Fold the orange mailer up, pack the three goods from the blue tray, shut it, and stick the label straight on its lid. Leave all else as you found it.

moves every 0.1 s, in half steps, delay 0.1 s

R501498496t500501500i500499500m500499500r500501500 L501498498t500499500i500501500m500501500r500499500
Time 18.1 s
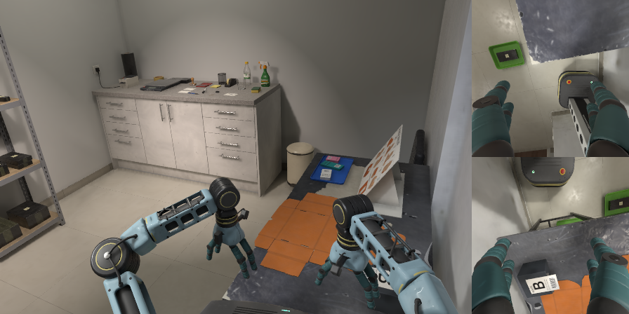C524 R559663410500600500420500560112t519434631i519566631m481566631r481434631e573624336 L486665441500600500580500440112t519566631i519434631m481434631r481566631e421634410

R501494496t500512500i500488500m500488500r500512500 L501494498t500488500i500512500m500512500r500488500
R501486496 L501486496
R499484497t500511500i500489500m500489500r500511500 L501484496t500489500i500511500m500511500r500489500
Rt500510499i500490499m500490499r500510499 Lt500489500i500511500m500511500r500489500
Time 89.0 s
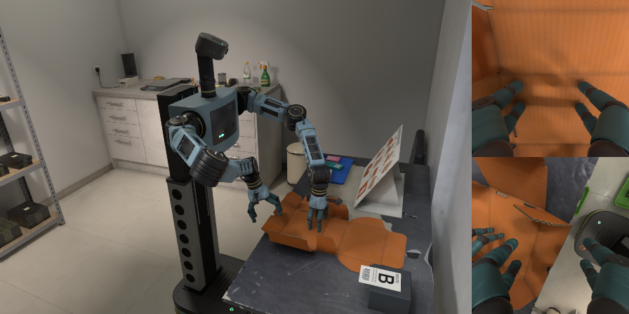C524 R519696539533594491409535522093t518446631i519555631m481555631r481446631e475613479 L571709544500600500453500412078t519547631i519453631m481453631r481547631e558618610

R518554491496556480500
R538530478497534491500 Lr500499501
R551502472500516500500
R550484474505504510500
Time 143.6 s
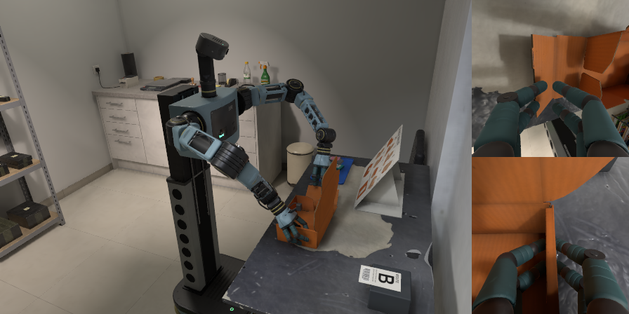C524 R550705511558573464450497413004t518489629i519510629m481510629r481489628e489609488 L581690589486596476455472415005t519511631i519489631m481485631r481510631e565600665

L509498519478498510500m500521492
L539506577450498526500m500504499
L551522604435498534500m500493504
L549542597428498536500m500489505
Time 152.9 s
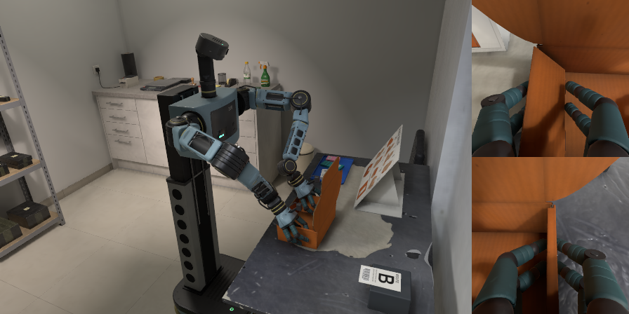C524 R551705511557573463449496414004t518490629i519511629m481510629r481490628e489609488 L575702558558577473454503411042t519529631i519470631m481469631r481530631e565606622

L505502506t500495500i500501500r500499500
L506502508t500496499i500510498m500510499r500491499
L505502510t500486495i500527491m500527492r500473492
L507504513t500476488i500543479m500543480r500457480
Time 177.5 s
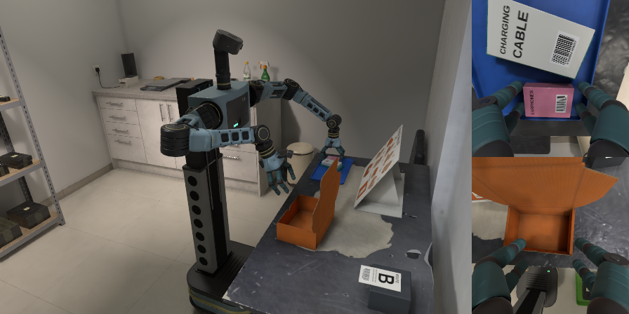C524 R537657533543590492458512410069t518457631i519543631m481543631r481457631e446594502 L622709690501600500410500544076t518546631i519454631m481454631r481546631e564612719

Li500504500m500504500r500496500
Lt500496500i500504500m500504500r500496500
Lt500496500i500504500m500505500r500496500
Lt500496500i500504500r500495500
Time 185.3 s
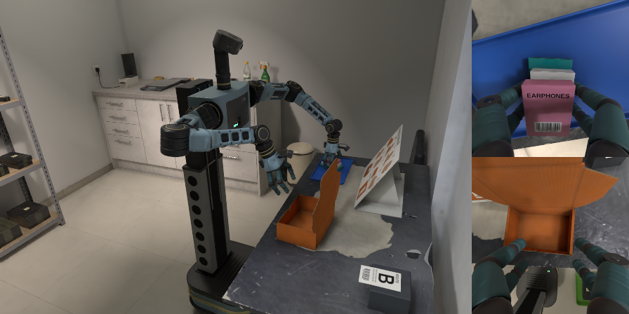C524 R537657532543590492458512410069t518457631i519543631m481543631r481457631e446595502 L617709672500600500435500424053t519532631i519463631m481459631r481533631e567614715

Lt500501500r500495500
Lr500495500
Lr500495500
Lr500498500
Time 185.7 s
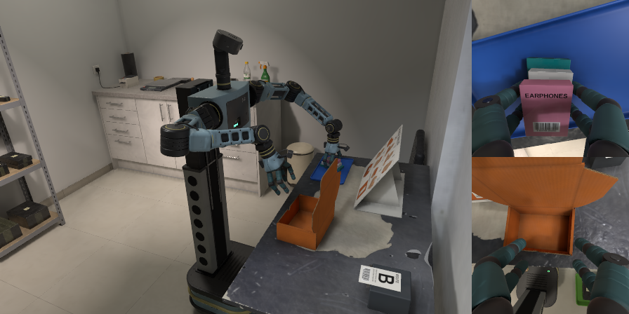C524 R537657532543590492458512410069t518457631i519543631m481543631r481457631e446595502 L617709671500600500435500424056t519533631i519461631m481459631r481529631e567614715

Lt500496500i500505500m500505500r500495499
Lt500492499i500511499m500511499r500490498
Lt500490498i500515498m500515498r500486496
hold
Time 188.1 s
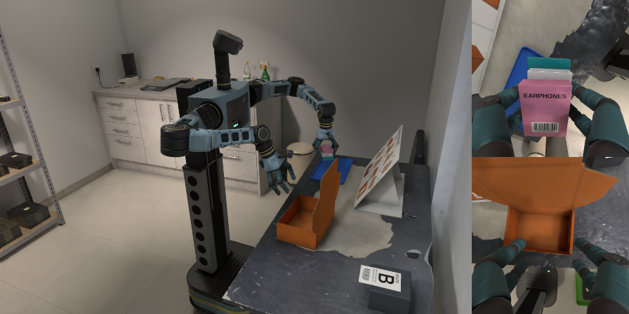C524 R537657532543590492458512410069t518457631i519543631m481543631r481457631e446595502 L596674636501600500400501506050t519529630i519463631m481462631r481528631e574607706

L440446397499576502500
L456460426499554502500e526488437
L475478461499530502500e514490462
Le505494485
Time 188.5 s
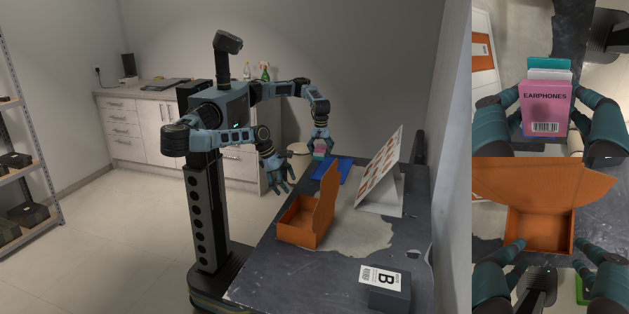C524 R537657532543590492458512410069t518457631i519543631m481543631r481457631e446594502 L587666620500600501410500543050t519529630i519463631m481462631r481528631e579605695

L497498501
hold
hold
B501496499
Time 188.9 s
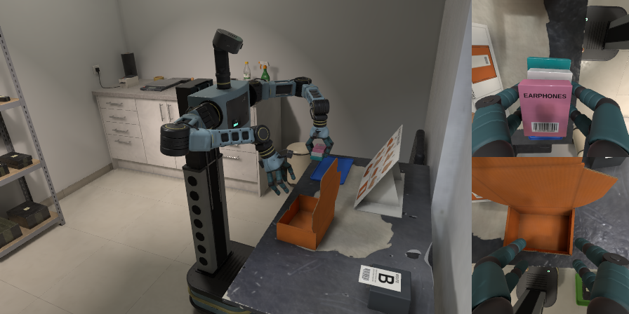C524 R537657532543590492458512410069t518457631i519543631m481543631r481457631e446594502 L587666619500600500411500546050t519529630i519463631m481462631r481528631e579605695

B503486498
B506470496
B509457493
B510448491
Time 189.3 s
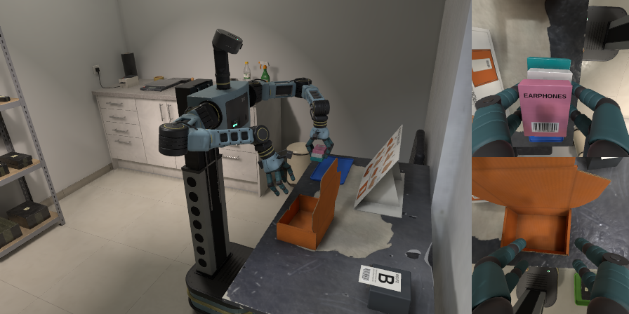C524 R534657526543590491458511410069t518457631i519543631m481543631r481457631e441594493 L585666613500600500411500546050t519529630i519463631m481462631r481528631e577605683

B511446491
B510449493
B508459494
B505473496
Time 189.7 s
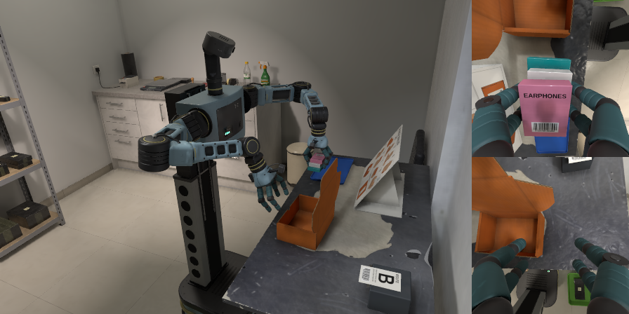C524 R524657501543590491456513411069t518457631i519543631m481543631r481457631e432594473 L577666586500600501412500548050t519529630i519463631m481462631r481528631e571605662

hold
hold
hold
hold
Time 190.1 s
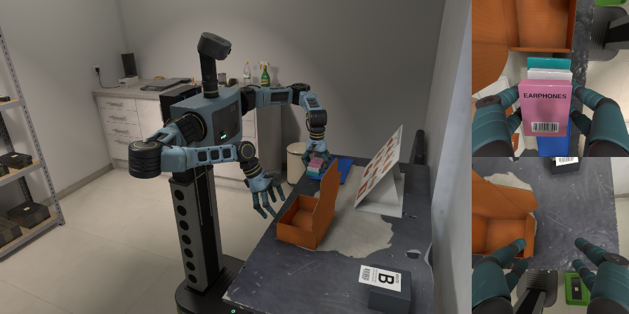C524 R523657498543590491455512411069t518457631i519543631m481543631r481457631e431594471 L576666583500600500413500549050t519529630i519463631m481462631r481528631e570605659

hold
hold
hold
hold
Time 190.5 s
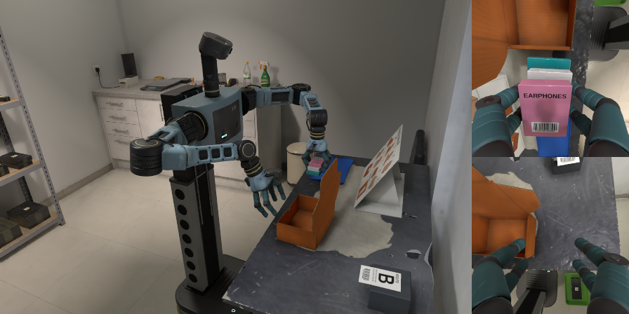C524 R523657497543590491455512412069t518457631i519543631m481543631r481457631e431594471 L576666582500600501413500549050t519529630i519463631m481462631r481528631e571605659

hold
hold
hold
L495500494
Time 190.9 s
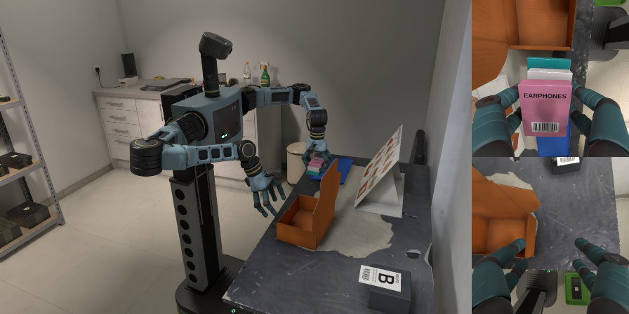C524 R523657498543590491455512411069t518457631i519543631m481543631r481457631e431594471 L576666583500600500413500549050t519529630i519463631m481462631r481528631e571605659

L483510461
L468524423
L454534391500502500500
L448538379
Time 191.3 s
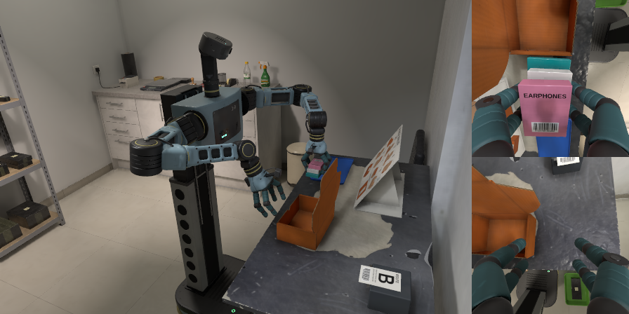C524 R523657498543590491455512411069t518457631i519543631m481543631r481457631e431594471 L573669573500600501413499549050t519529630i519463631m481462631r481528631e573607649

L447538374498502499500
L447536376
L446540378496502499500
L450546384
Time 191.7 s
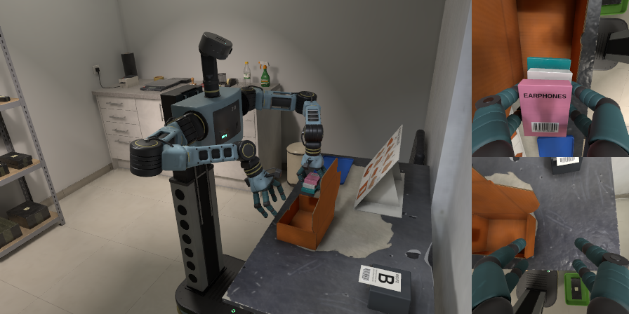C524 R523657497543590491455512411069t518457631i519543631m481543631r481457631e431594471 L565675555500600501413499550050t519529630i519463631m481462631r481528631e572611628

L460566408
L472586437498502499500
L485602468
L492608487
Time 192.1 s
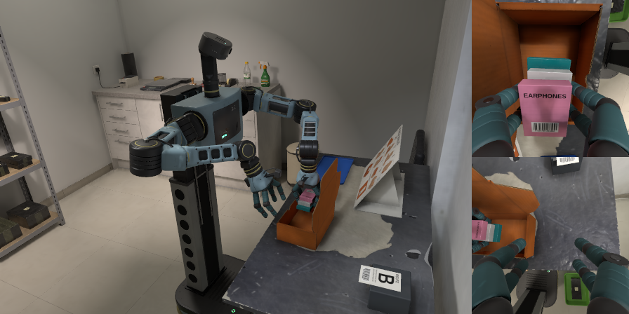C524 R523657497543590491455512411069t518457631i519543631m481543631r481457631e431594471 L559688540500600501414499551050t519529630i519463631m481462631r481528631e566617614

L496604499
L497594501
L499576502
L499558502
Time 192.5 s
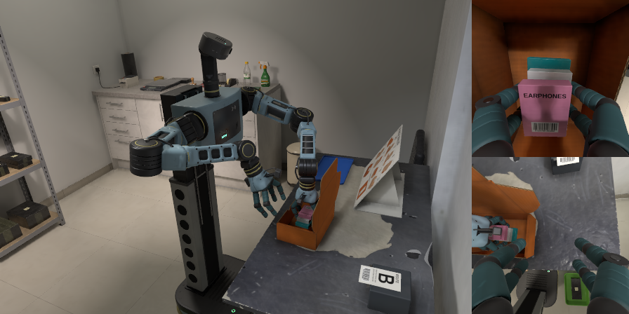C524 R523657497543590491455512411069t518457631i519543631m481543631r481457631e431594471 L558703539500600501414499551050t519529630i519463631m481462631r481528631e563625611

L501534504
L499516504
hold
hold
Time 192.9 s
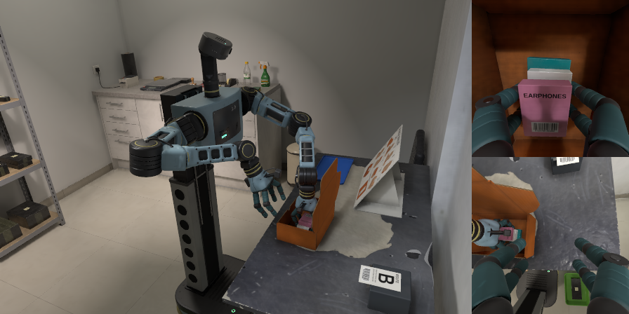C524 R523657497543590491455512411069t518457631i519543631m481543631r481457631e431594471 L559709539500600500414500551050t519529630i519463631m481462631r481528631e562627611

hold
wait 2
L501498504
hold
hold
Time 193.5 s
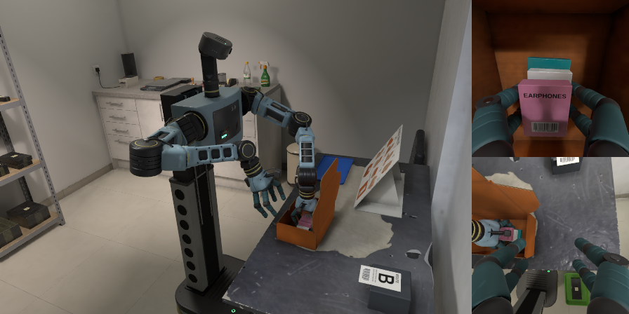C524 R523657497543590491455512411069t518457631i519543631m481543631r481457631e431594471 L559709539500600500414500551050t519529630i519463631m481462631r481528631e562627611

hold
R508496496501476504500t500504500i500495500m500495500r500505501 Lt500495500i500510499m500510499r500490498
R516492490501452511500t500511500i500488500m500488500r500513501 Lt500498500i500504500m500504500r500496500
R523490486503430516500t500511500i500488500m500488500 Lt500501500i500499500m500499500r500501500
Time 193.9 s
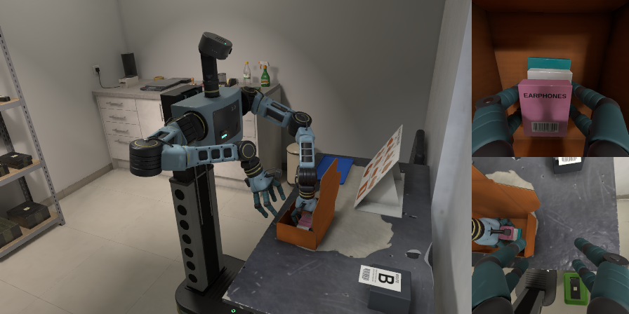C524 R524657497541591495464512407061t518461631i519539631m481539631r481461631e431594471 L559709540500600500414500551050t519530631i519463631m481462631r481528631e562627611

R528488486503424516500t500512500i500488500m500488500r500512500 L499492502t500503500i500497500m500497500r500503500
R529488486503422516500t500512500i500488500m500488500r500513500 L499462502t500505500i500495500m500495500r500504500
R529488486503422516500t500513500i500488500m500488500r500513500 L501426504t500510500i500492500m500492500r500512500
R528488486503422516500t500504499i500495499m500495499r500506499 L501396511t500508500i500495500m500496500r500510500
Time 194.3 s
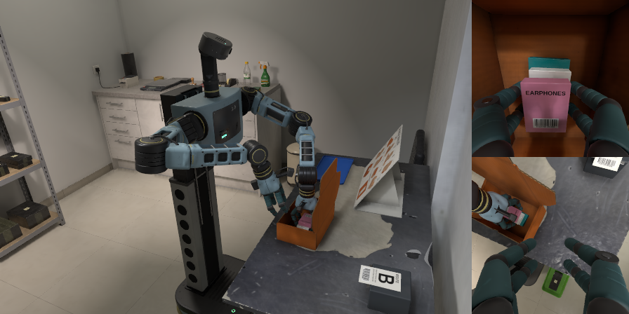C524 R528655494530594513505512401032t518477632i519524631m481524631r481476632e438591470 L559704539500600500414500551061t519536631i519459631m481457631r481533631e563624612

R527488487503422516500t500515495i500478493m500478493r500522492e577480501 L500384521i500501500m500501500
R527488487503422516500t500505499i500494499m500494499r500507498e582480505 L500378546m500504500
R529488488503422516500t500515495i500479492m500479492r500522491 L499380569m500504500
R529488488503422516500t500496502i500505503m500504503r500495503 L499412563
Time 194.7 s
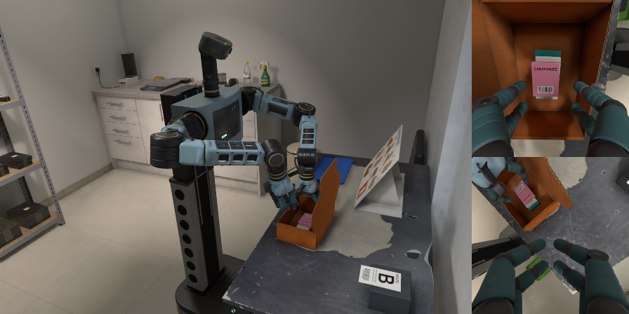C524 R532654492512596525546517413007t518487629i519511628m481511628r481491628e450588470 L559685545501600500414501551065t519541631i519459631m481458631r481540631e569615620

R528490490503426516500i500507503m500507503r500491503 L499450542
R519492493503448509500 L499482516
R509496497501472504500r500493502
hold
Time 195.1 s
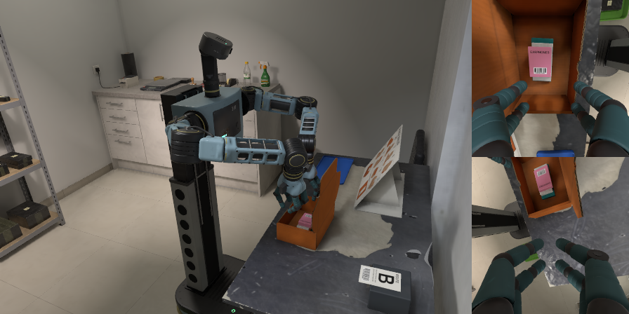C524 R536653490497596529570523433018t518483631i519517631m481517631r481483630e461588472 L559679550500600500414500551065t519541631i519459631m481459631r481541631e571612625

hold
hold
hold
R501498503500500500500
